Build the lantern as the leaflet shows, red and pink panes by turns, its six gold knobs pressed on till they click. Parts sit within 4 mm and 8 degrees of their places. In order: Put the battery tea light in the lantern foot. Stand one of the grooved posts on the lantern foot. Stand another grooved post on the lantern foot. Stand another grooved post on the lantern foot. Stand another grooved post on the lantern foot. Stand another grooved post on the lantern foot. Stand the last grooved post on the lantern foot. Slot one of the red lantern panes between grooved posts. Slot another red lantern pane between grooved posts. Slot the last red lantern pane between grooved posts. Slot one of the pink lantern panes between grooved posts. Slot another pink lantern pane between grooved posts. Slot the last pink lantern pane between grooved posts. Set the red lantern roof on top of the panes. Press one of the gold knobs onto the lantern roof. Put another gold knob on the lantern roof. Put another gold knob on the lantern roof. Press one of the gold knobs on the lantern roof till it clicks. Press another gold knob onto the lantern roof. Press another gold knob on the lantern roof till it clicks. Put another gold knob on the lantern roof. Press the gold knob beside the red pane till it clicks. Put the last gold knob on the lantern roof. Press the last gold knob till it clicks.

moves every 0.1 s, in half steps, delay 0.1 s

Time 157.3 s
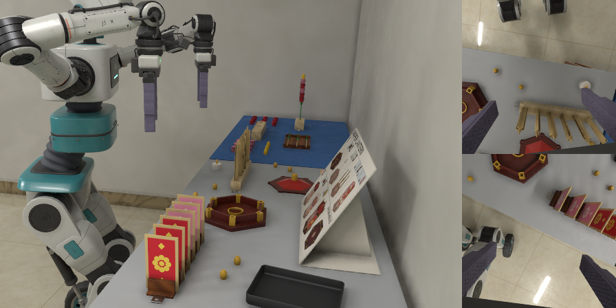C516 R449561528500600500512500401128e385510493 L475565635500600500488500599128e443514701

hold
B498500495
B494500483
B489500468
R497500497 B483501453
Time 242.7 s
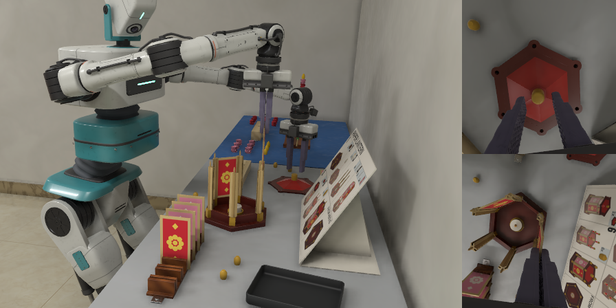C516 R524573560500600500599500488002e461518521 L561623633500600500580500440040e506547684

R500592500
R500594500
R500586500e503538492
R500564500
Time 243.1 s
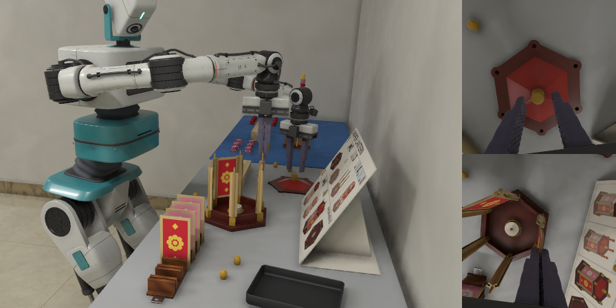C516 R524592560499600501599501488002e462528518 L561623633500600500580500440040e506547684

R500542500500500500514
R500520500
hold
hold
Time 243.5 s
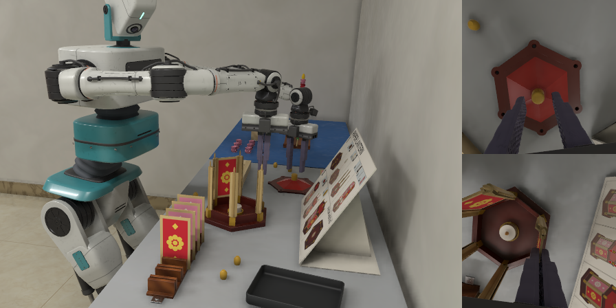C516 R524602559499600500599501488002e462533518 L561623633500600500580500440040e506547684

R500500500
hold
R500496500
R500470500499506498500
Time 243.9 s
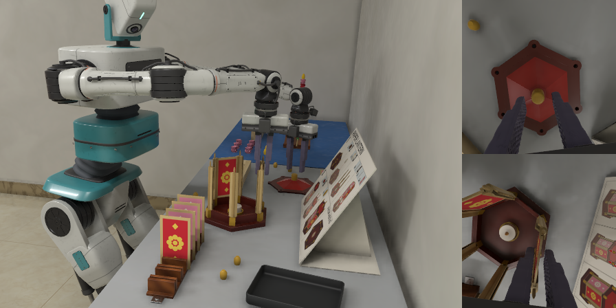C516 R524602560499600500599501488016e462533518 L561623633500600500580500440040e506547684

R497444497499516498500
R482434477500530500500
R466438453501542502504
R451456431501548502500e459468430
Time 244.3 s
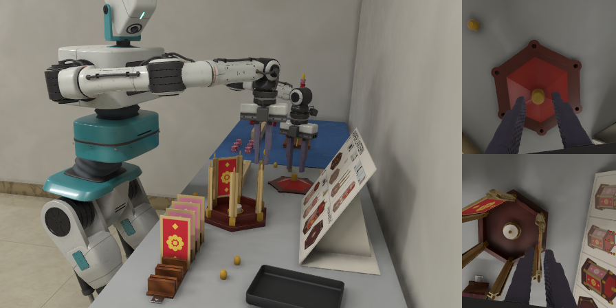C516 R523592558500600500597500476016e460528515 L561623633500600500580500440040e506547684

R443474422500548500500
R439490417500548500500
R438500415501548502500
R438512415499548503500e436502431
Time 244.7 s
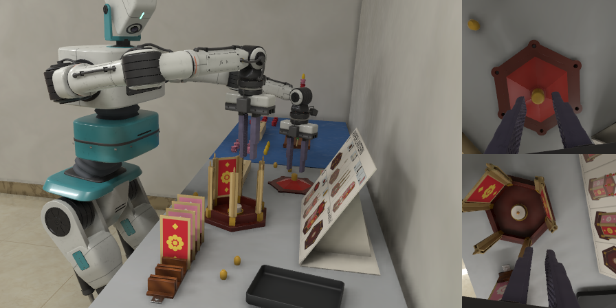C516 R513585544501600500585499447020e449523498 L561623633500600500580500440040e506547684

R439520417499548503500e432502437
R440524419501548502500
R441526418501548502500
R440526419501548502500
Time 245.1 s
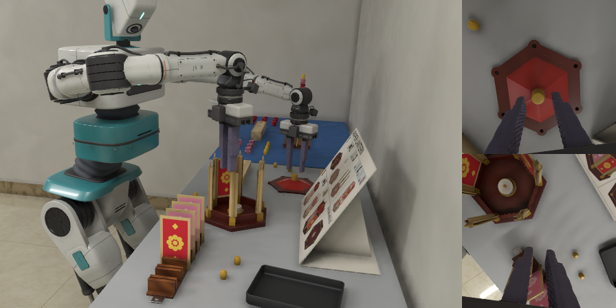C516 R498589523501600500556500417020e433525483 L561623633500600500580500440040e506548684

R440526419499548503500
R441526418499548503500
R441526418500548500500e419510470
R439524417500548500500
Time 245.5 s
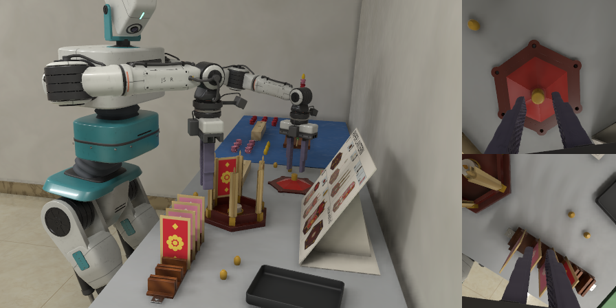C516 R484595505500600500522500403020e416529473 L561623633500600500580500440040e506548684

R442522420498546501500
R452522433499538503500
R463516450501530502500
R480508471500518500500
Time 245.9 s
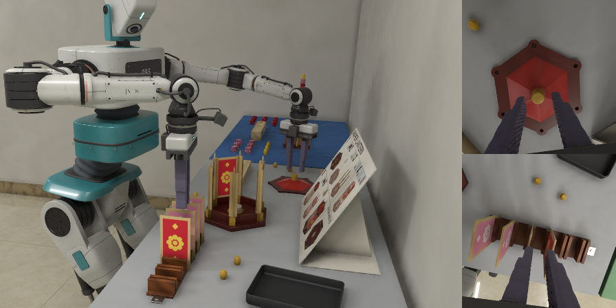C516 R472600489500600500489500401020e399532469 L561623633500600500580500440040e506548684

hold
R500500500
hold
R500502500
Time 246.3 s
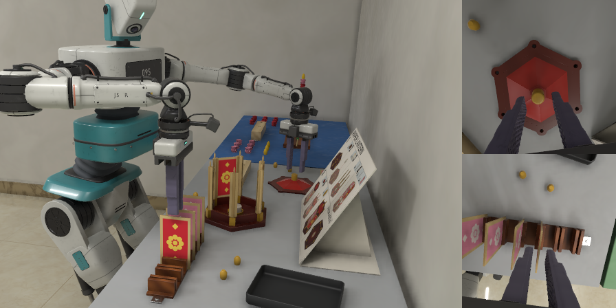C516 R470601485500600500481500402020e396533468 L561623633500600500580500440040e506548684

R500520500500498500500
R500538500500496500500
R500542500
R500534500
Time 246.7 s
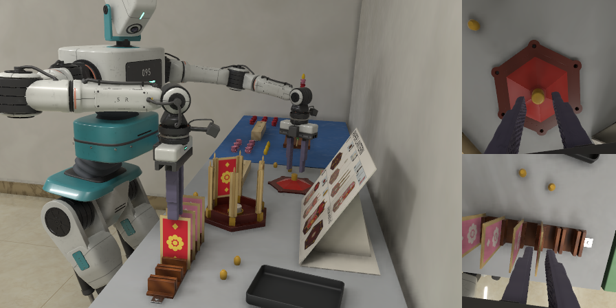C516 R469605485500600500482500402020e396534468 L561623633500600500580500440040e506548684

R501520502
hold
R500500500
R499498498500500500480
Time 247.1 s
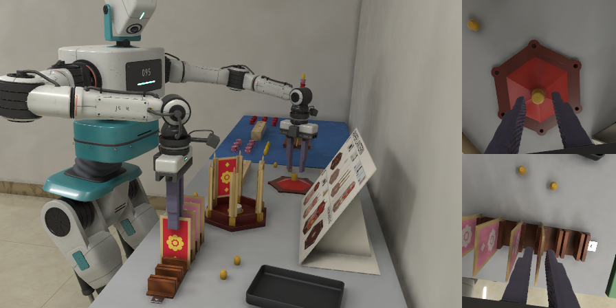C516 R470610485500600500483500402020e396536468 L561623633500600500580500440040e506548684

hold
hold
hold
hold
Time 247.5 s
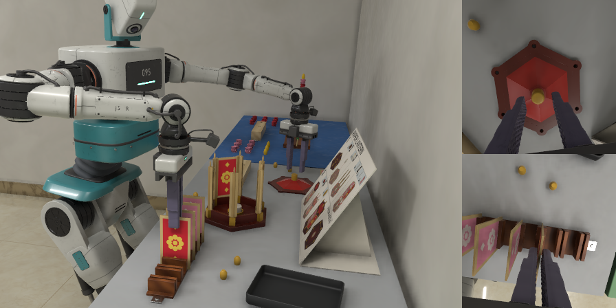C516 R469610485500600500483500402008e396535468 L561623633500600500580500440040e506548684

R501500502
R501496502
R501476502
R501450502
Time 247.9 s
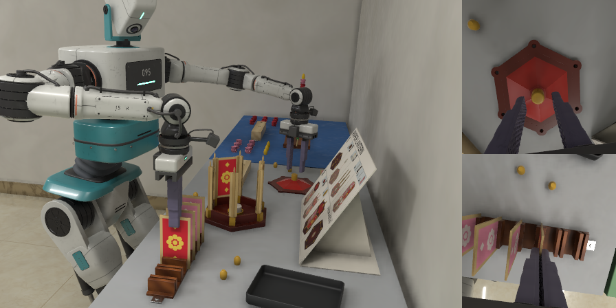C516 R469609485500600500482500402002e396535468 L561623633500600500580500440040e506548684

R501428502501504502500e501472502
R501414502501510502500
R500404500500512500500
R501402502500514500500
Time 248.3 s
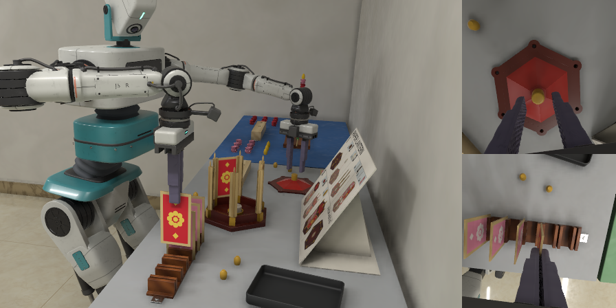C516 R470595485500600500479500402002e396531469 L561623633500600500580500440040e506548684

R507412519501514502500
R516426541501514502500
R527450567500514500500
R536472585500516500500e557466518
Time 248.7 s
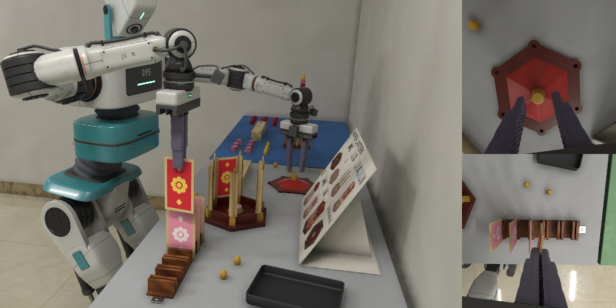C516 R472574491500600500467500405002e401525470 L561623633500600500580500440040e506548684

R539482592500516500500
R537484593500514500500
R538484595502514499500
R538484595502514499500
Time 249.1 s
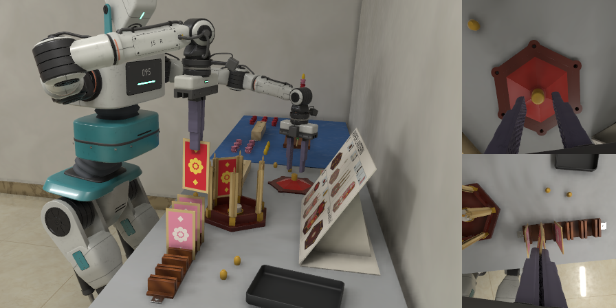C516 R479570509500600499458499409002e414518475 L561623633500600500580500440040e506547684

R537482593502514499500e565470543
R537482593502514499500
R537482593502514499500
R538482590499514498500
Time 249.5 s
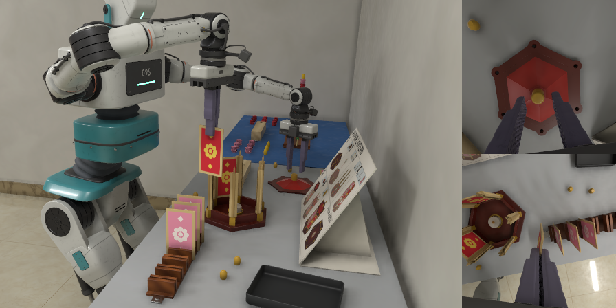C516 R489566532499600500447500415002e429512484 L561623633500600500580500440040e506548684

R533484577499512498500
R523490558502508499500
R512496530502504499500
hold
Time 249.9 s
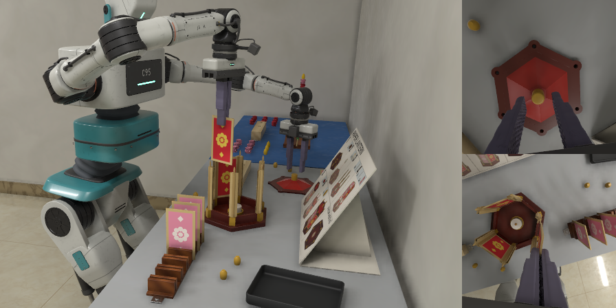C516 R494563546500600500441499419002e441508495 L561623633500600500580500440040e506548684

hold
hold
R500518500e499500498
R500534500
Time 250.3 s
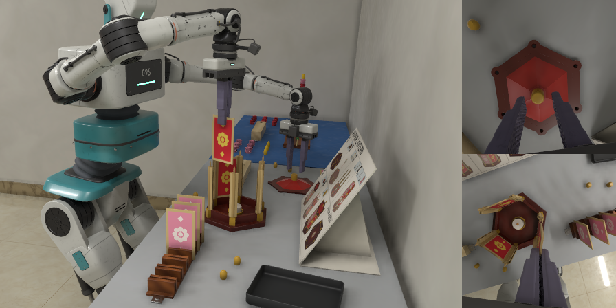C516 R495564547500600500441500420002e441508496 L561623633500600500580500440040e506548684

R500536500
R500528500
hold
R499504498
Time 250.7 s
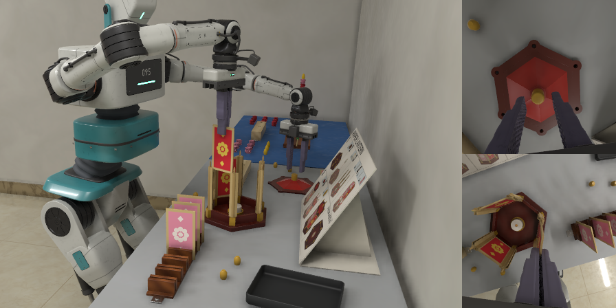C516 R495571547500600500441500420002e442510495 L561623633500600500580500440040e506547684

hold
R500500500
R500504500
R500526500
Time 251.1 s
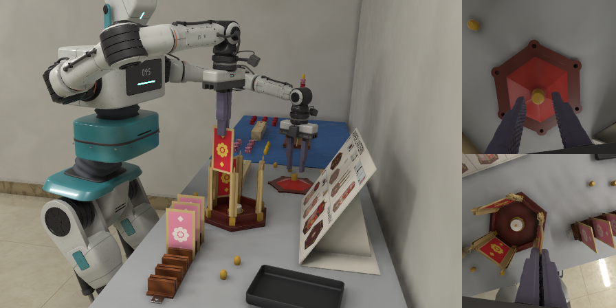C516 R495571547500600500441500420002e442511495 L561623633500600500580500440040e506547684

R500554500
R500578500
R500590500e507538491
R500594500e505536491
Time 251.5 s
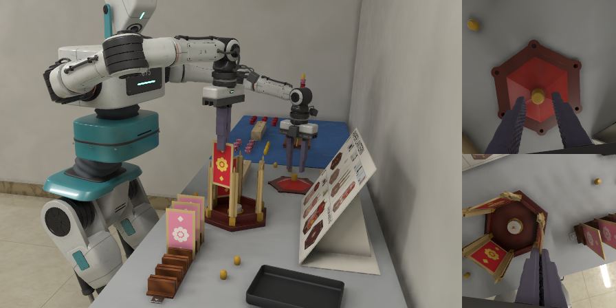C516 R495584547500600500441500419002e443516493 L561623633500600500580500440040e506547684

R500586500
R500566500
R500542500502500499514
R500520500
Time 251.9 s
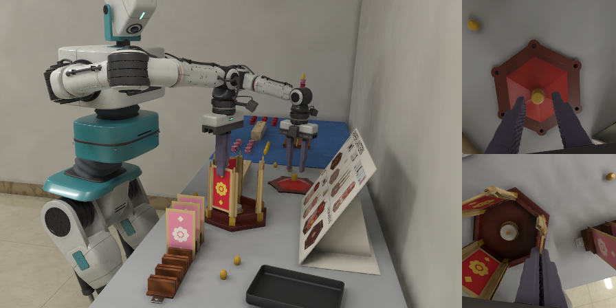C516 R495600547500600500441500419002e444523492 L561623633500600500580500440040e506548684

R500506500
hold
R500494500
R499468496500496500500
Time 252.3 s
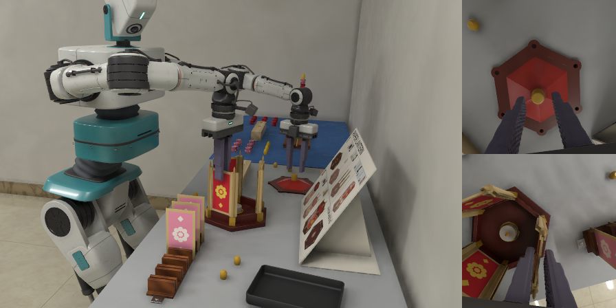C516 R495602547500600501441500420016e444525492 L561623633500600500580500440040e506547684

R495446487500492500504
R479462452500484500500
R462494416498478501500e435496446
R456512399500478500500
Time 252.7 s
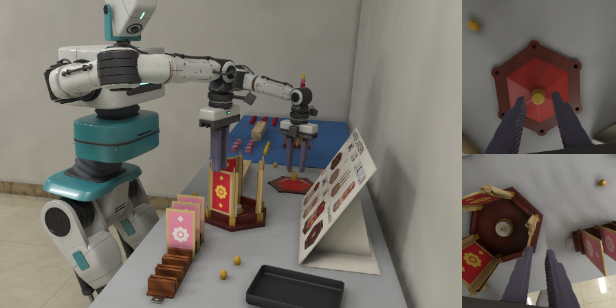C516 R492595540500600500448500415020e440522489 L561623633500600500580500440040e506547684

R454514400500478500500
R454516400498476501500
R456516399498476501500
R456514399499476503500e418514466
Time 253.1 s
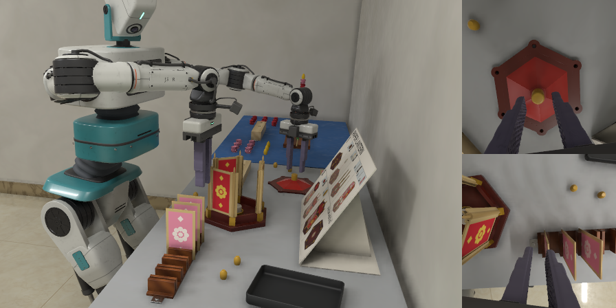C516 R482598518501600500464501407020e422526476 L561623633500600500580500440040e506548684

R456514401499476503500
R462510416498480501500
R470510436498486501500
R484504465498492501500
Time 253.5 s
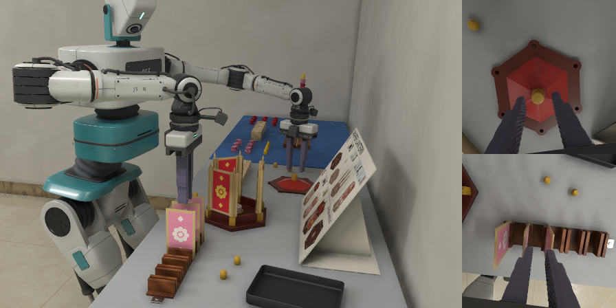C516 R473600498500600500479500402020e404529470 L561623633500600500580500440040e506547684

R496502489
hold
R500500500500500500500
hold
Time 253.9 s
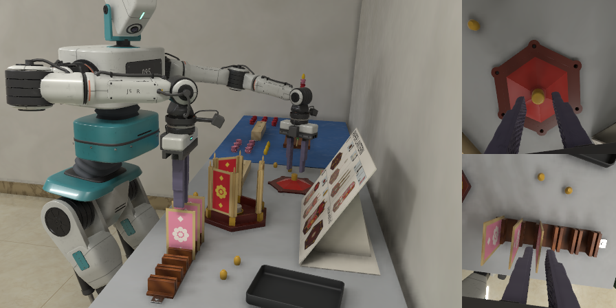C516 R472601495500600500482500402020e401530469 L561623633500600500580500440040e506547684

hold
R500520500
R500540500
R500544500
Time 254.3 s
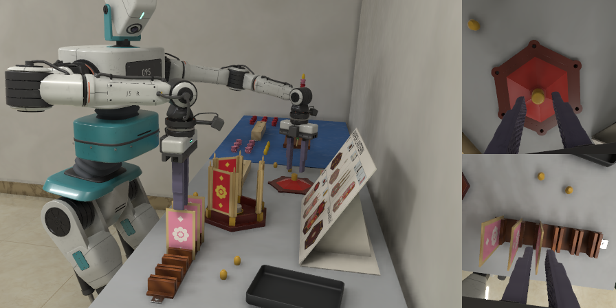C516 R471604495500600500482500402020e401531469 L561623633500600500580500440040e506547684

R500534500
R500518500
hold
R500500500
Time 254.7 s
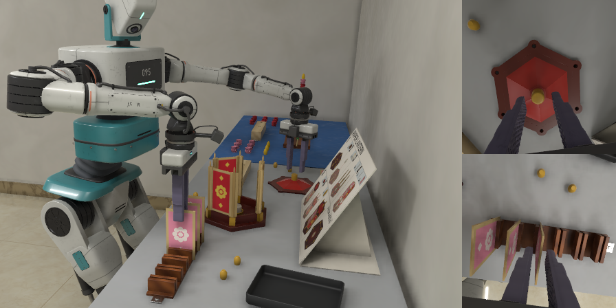C516 R471610495500600500482500402020e402533469 L561623633500600500580500440040e506547684

R500500500500500500480
hold
hold
hold
R500496500
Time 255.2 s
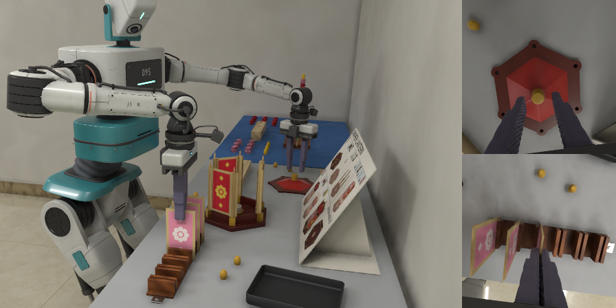C516 R471610495500600500482500402002e402533469 L561623633500600500580500440040e506547684

R499474498
R501448497e494478500
R502424499e499472503
R500410500e501470504
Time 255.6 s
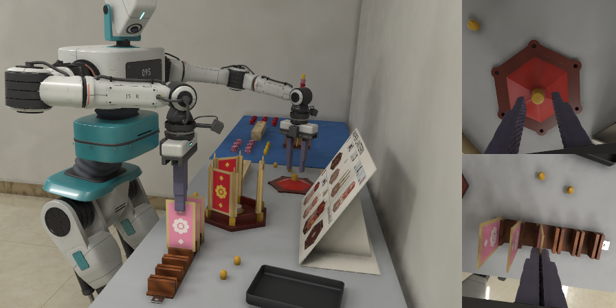C516 R471602495500600500482501402002e401531469 L561623633500600500580500440040e506547684

R500400500e504470505
R502398506e509466507
R516412530500504500500e529462512
R530430555500510500500
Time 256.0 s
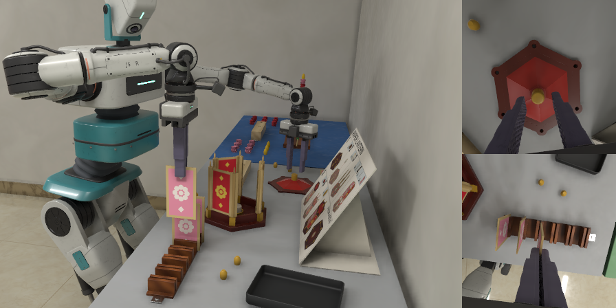C516 R472580496501600500481500402002e401525470 L561623633500600500580500440040e506547684

R540446574501512502500
R546454583500514500500
R549458584500514500500
R547458585500514500500e570458545
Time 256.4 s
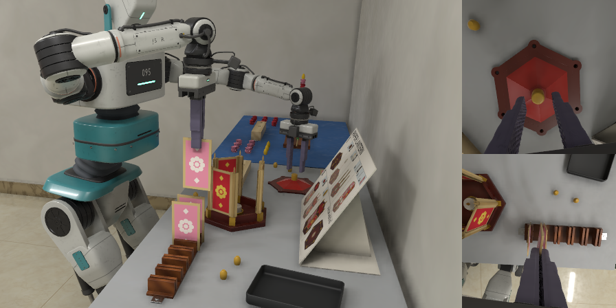C516 R481569513500600500472500404002e415516476 L561623633500600500580500440040e506547684

R547458585502514499500e566458551
R549460584501514497500e563464557
R549470586501514497500e563470561
R549480590500514500500
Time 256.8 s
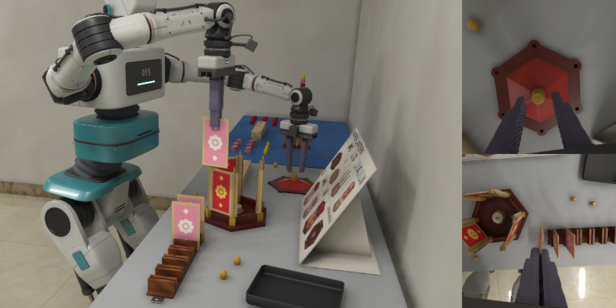C516 R492560531500600500462500408002e430508487 L561623633500600500580500440040e506548684

R550494592500514500500
R552508593501514497500
R551514591501514497500
R551514591502514499500e551496581
